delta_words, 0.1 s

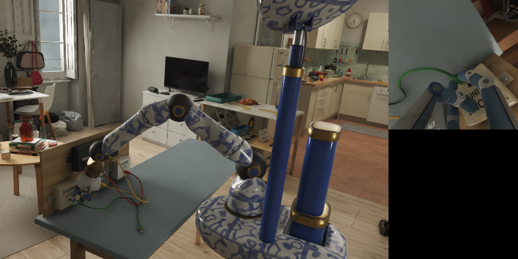R -388 652 1145, -34 92 18, -89 -37 25, 24, tips 0 29 102, 12 12 148, -12 7 148. Base. Camera 710, 2 27 96, 100 -8 0

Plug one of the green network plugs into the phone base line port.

R left 7 away 4 tipaway 1 ccw 3 tipright 1 close 15i486498494m515499493 B500500500
